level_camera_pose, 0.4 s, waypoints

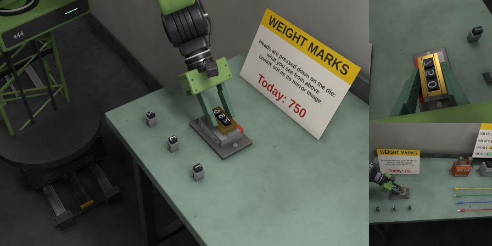R 90 700 691, 37 74 -56, -83 0 -56, 39. Base. Camera 752, 0 71 70, 100 0 0
R522675423537574444417500444039 B500500500

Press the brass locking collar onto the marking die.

R522674423537574444417500444030 B501500500
